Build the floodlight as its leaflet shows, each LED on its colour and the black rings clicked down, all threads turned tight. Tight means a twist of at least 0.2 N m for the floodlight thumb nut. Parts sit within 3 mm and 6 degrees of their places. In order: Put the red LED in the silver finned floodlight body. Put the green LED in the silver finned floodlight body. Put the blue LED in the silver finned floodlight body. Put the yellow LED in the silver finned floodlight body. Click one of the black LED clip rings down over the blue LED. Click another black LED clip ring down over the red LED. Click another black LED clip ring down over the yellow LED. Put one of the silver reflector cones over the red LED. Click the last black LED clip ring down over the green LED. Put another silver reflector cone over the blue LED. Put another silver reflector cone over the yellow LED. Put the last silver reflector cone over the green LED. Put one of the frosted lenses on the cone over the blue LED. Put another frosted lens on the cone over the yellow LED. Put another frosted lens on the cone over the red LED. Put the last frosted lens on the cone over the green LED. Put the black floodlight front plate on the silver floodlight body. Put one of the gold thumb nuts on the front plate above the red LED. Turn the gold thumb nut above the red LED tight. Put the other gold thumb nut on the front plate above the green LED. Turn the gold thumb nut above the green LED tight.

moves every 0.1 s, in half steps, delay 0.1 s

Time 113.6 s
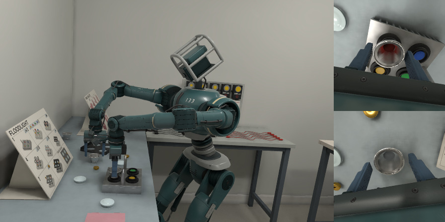C511 R413631582500600500403500476074e428549650 L450622518500600500484500599065e515549485

R500504500
hold
hold
R500500500500500500477
hold
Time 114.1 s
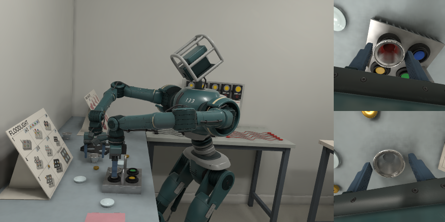C511 R413632582500600500403500476074e428550650 L450622518500600500484500599065e515549485

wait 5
R500500500500500500490
hold
hold
hold
hold
R500486500 L500486500
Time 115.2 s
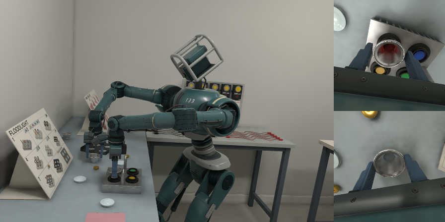C511 R413632582500600500403500476058e428550650 L450622518500600500484500599065e515549485

R501470498498502499500 L501474496
R510446492498514499500 L504464473499500502500
R519432486497526498500 L506464446
R525422478498534499500 L509472416501500503500
